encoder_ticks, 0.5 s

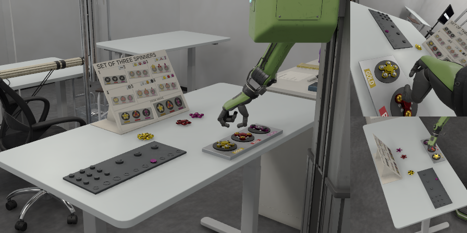R joints -52 54 62 24 62, 100 -568 63, -2 4 -100, 99 -14 -3, 14, tips 18 27 107, 18 67 108, 7 44 74, -10 40 66. Torso joints 907. Camera 283 1114 668, 2 -95 -32, -100 -2 0
1451,2664,2751,2324,2752,14,18,27,107,18,67,108,7,44,74,-10,40,66,907

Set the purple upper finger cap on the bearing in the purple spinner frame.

1492,2663,3001,2024,2826,15,18,26,108,18,68,108,7,44,74,-10,40,66,907
